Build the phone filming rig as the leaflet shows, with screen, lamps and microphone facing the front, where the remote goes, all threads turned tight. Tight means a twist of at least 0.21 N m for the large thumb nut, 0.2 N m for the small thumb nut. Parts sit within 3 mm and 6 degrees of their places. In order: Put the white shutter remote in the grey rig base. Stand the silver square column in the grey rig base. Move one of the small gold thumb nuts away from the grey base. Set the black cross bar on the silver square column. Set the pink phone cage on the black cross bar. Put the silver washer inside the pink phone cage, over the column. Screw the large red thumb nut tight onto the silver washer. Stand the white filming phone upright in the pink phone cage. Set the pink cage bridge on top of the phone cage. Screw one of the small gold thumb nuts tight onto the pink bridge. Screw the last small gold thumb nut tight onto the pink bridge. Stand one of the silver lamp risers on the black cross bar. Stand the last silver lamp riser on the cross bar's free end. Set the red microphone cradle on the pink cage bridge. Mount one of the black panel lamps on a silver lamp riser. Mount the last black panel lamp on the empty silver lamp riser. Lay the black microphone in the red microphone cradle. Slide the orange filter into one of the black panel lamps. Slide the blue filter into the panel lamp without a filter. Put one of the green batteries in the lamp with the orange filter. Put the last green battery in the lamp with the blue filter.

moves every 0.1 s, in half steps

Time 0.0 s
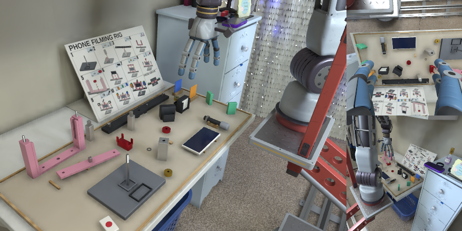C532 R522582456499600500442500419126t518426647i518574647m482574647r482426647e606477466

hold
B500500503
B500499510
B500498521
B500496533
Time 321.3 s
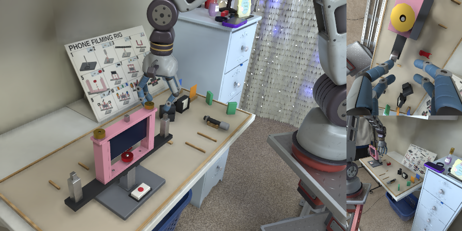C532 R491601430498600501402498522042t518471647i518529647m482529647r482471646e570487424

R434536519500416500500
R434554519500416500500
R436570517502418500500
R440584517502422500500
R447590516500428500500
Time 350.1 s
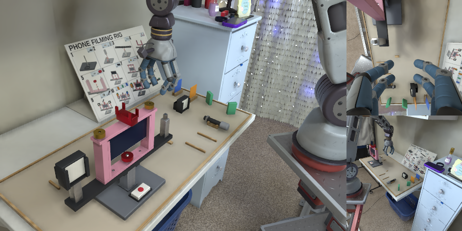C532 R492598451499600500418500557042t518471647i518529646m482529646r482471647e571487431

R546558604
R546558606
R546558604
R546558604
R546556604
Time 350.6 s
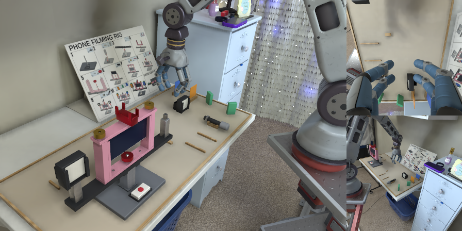C532 R503613477499600500418500557042t518471647i518529646m482529646r482471647e569491444

R546558604
R544556600
R539552587
R531546571
R522536550
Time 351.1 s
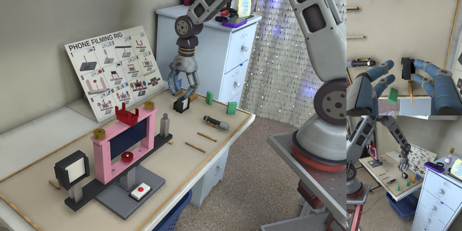C532 R514626501499600500418500557042t518471647i518529646m482529646r482471647e567497459

R514526531
R507516515
R502510504
R500504500
hold
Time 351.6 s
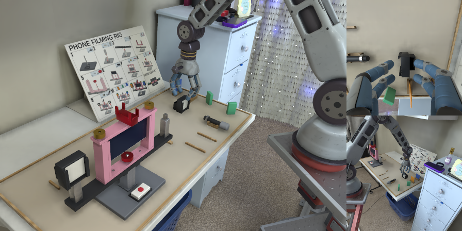C532 R516630505500600500418499557042t518471647i518529646m482529646r482471647e566500463

hold
hold
R500506500
R500514500
R500524500
R500530500
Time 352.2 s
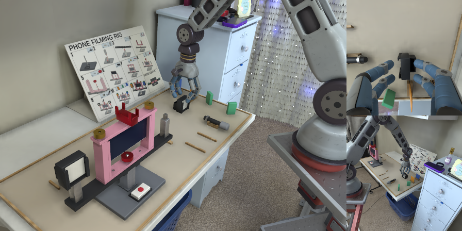C532 R516634505500600500418500557042t518471647i518529646m482529646r482471647e565501464

R500528500
R500520500
R500510500
hold
R500500500
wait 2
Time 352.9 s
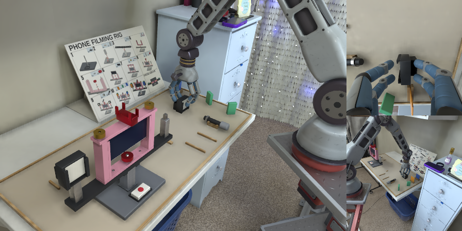C532 R516637505500600500418499557042t518471647i518529646m482529646r482471647e563503465

Rt500504500i500497500m500497500r500504500
Rt500507500i500494500m500493500r500507500
Rt500510500i500491500m500490500r500510500
Rt500505500i500490500m500490500r500507500
Rt500505500i500496500m500495500r500505500
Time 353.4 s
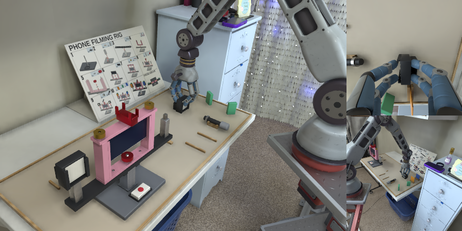C532 R516637505500600500418499557026t518479647i518521647m482521647r482479647e563503465

Rt500505498i500494498m500494498r500507498
Rt500516494i500481492m500480491r500522491
Rt500524489i500468484m500468483r500533483
Ri500468484m500467483r500534483
Rt501521490m500468484
Rt502517492i500471486m500470486r500532485
Rt502516492i500473487m500472486r500530485
Rt502515493i500474488m500473487r500529486
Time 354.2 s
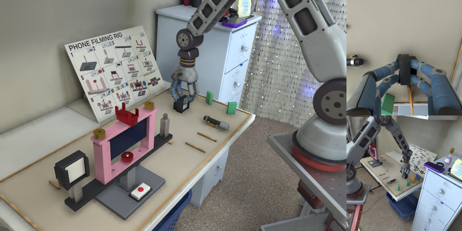C532 R516637505500600500418499557016t516486645i518518645m482518645r482480646e563503465

Rt502514493i500475488m500474488r500529487
R500494500i500475489r500528487
R500484498
R497466490
R494452477
R490440451
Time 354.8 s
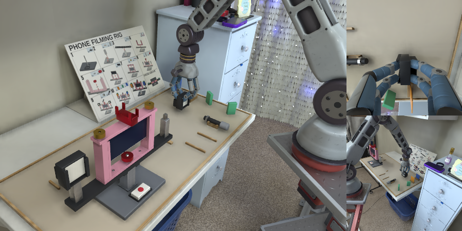C532 R515631503499600500418499557016t516486645i518518645m482518645r482480646e565500462

R484436427
R479436404
R476438394
R477438388
R475440390
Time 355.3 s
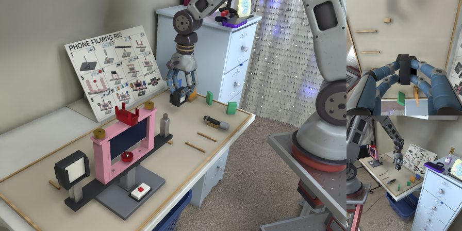C532 R510616480499600501418499557016t516486645i518518645m482518645r482480646e572490445

R475440390
R475440390
R477440390
R477442390
R475442388
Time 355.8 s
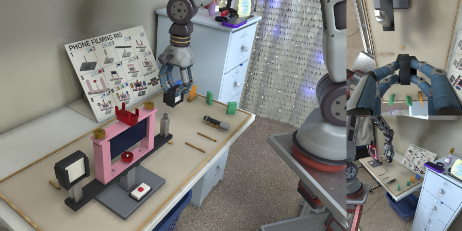C532 R504602454499600501418499557016t516486645i518518645m482518645r482480646e579484430

R475446388
R476458394
R480472402
R482488426
R490502451
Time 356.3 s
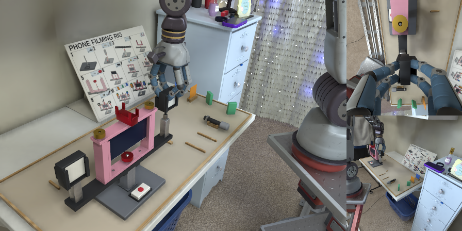C532 R498591426499600501418499557016t516486645i518518645m482518645r482480646e581482421

R494508477
R499508492498500500500
hold
hold
hold
R500504500
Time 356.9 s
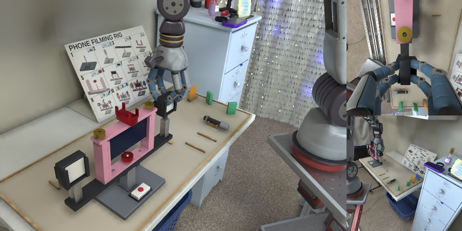C532 R498593423499600500418500557016t516486645i518518645m482518645r482480646e580483421

R500508500
R500510500
R500510502
R500508502
R500506500
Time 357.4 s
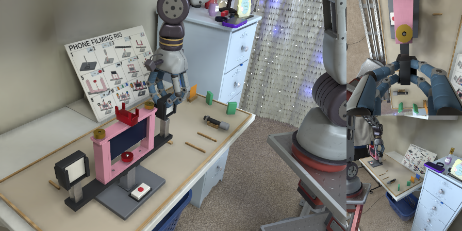C532 R498595424500600500418500557016t516486645i518518645m482518645r482480646e578483421

hold
R500502500
hold
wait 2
R500502500
R500506500
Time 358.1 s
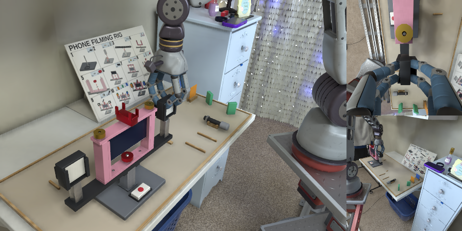C532 R498596424499600500418500557016t516486645i518518645m482518645r482480646e578483421

R498512500
R498514500
R500512502
R500508502500498500500
hold
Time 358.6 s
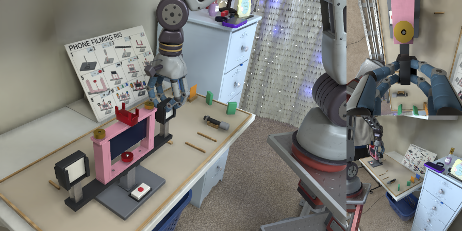C532 R497599424500600500418500557016t516486645i518518645m482518645r482480646e577484421

hold
R500502500t502513494i499475489m499474488r499529487
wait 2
Rt501507497i499487495m499486495r499516495
Rt500501500i500499500m500499500r500501500
Rt500499500i500501500m500501500r500499500
hold
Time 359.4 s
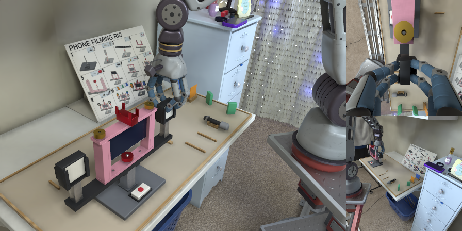C532 R497599424500600500418500557019t516485645i518519646m482519646r482478647e576484421

Rt500499500i500500499m500501500
Rt500499500i500501500r500500499
Rt501494500i500505500m500505500r500497500
Rt501487501i500509501m500509500r500492500
Rt502487501
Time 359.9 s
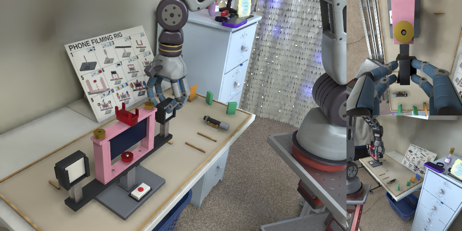C532 R497599424500600500418500557031t517478645i518525646m482524646r482474646e576484421

Rt501493501i500504501r500496500
Rr500501500
Rr500501500
Rm500500501r500501500
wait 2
R500494500
R502486500
